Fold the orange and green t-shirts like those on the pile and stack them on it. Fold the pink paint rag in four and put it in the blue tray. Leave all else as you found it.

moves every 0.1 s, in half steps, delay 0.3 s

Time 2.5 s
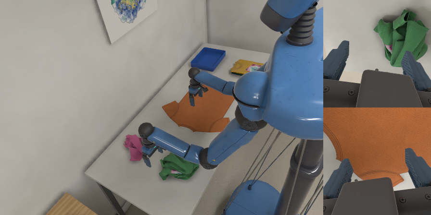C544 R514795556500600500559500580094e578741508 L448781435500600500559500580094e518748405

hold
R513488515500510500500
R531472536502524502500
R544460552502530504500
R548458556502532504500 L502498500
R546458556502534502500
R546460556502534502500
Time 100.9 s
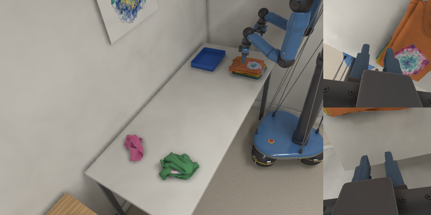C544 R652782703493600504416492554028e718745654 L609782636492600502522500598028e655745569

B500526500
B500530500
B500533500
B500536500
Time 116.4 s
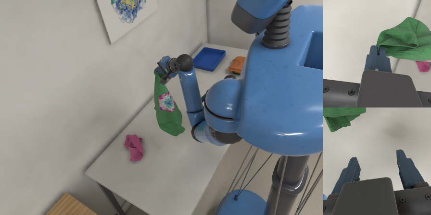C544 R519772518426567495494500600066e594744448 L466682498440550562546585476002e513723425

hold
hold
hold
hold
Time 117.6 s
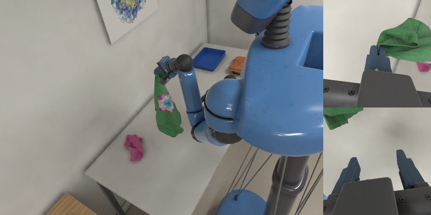C544 R519772518426567495494500600066e594744448 L466682498440550562546585476002e513723425

hold
hold
hold
hold
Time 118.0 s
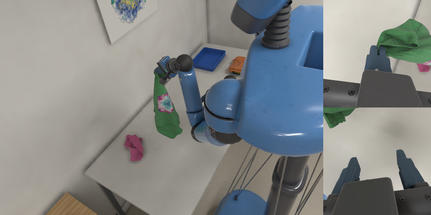C544 R519772518426567495494500600066e594744448 L466682498440550562546585476002e513723425

hold
hold
hold
hold
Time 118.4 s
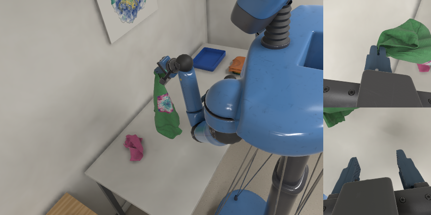C544 R519772518426567495494500600066e594744448 L466682498440550562546585476002e513723425

hold
R498500502500498502468
R485496511497488510500
R470492520497478518500
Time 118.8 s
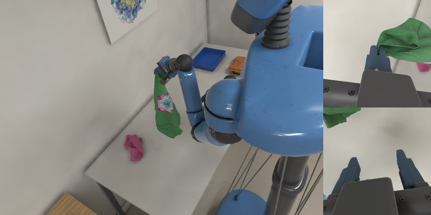C544 R519772518426567495494500600066e594744448 L466682498440550562546585476002e513723425

R464492525496476520500
R464490527494476520500
R464488527494474522500
R466490525494474522500
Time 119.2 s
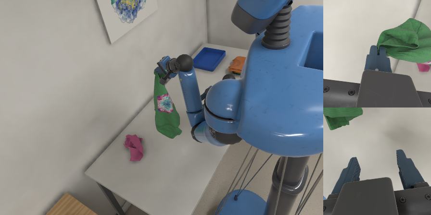C544 R514771521421560486483501599058e590745458 L466682498440550562546585476002e513723425

R466490520494476520500
R465490513493474517500
R463490505491474515500
R462490501491472515500
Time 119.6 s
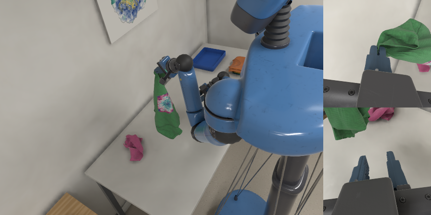C544 R506769527417546467464501593034e584743474 L466682498440550562546585476002e513723425

R462492497491472513500
R464490497489472513500
R464490497489472513500
R464492499491474513500
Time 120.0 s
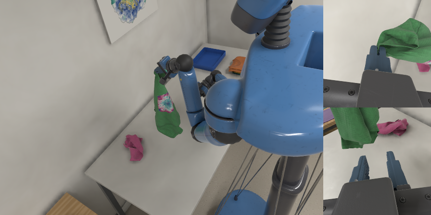C544 R498767528421532448445501583034e576739488 L466682498440550562546585476002e513723425

R466492499491474511500
R470492500491476511500
R480494498493484508500
R492498497
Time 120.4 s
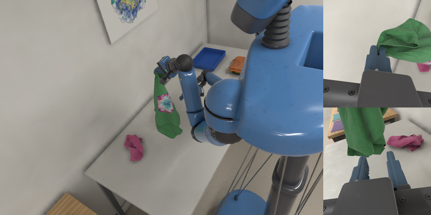C544 R490766528432520430429501570034e565729504 L466682498440550562546585476002e513723425

R500500498500498500500
hold
hold
hold
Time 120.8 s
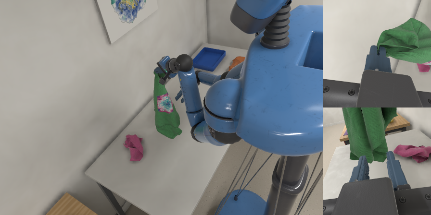C544 R486765528438514422422500562034e559722511 L466683498440550562546585476002e513723425

hold
hold
hold
hold
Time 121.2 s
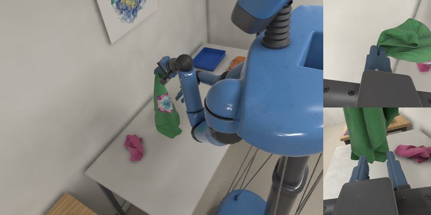C544 R486764528439514422422500562034e559722511 L466682498440550562546585476002e513723425

hold
hold
hold
hold
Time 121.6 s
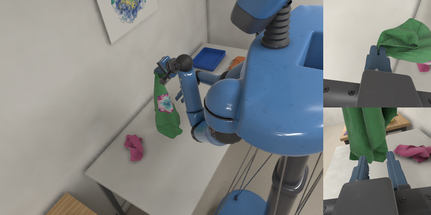C544 R486765528438514422422500562034e559722511 L466682498440550562546585476002e513723425

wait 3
R483496487502502498521
R468492473502504496500
R462492467502506498500
R464492467504504498500
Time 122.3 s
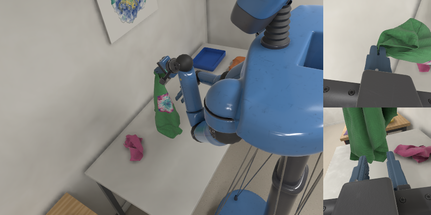C544 R486765528438514423422500562034e559723510 L466682498440550562546585476002e513723425

R470496468502502498500
R476500472
R478502472
R480502472
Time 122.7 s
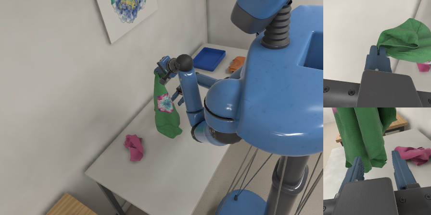C544 R477763521436517425424500565055e558728502 L466682498440550562546585476002e513723425

R480504470
R478502472
R478500470
R480502474
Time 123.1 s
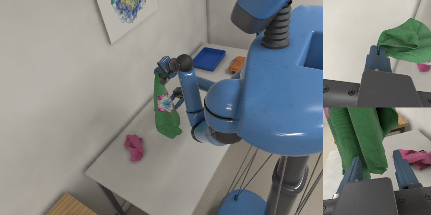C544 R473764514436517425424500565055e557729499 L466682498440550562546585476002e513723425

R489502483
hold
R500498500
hold
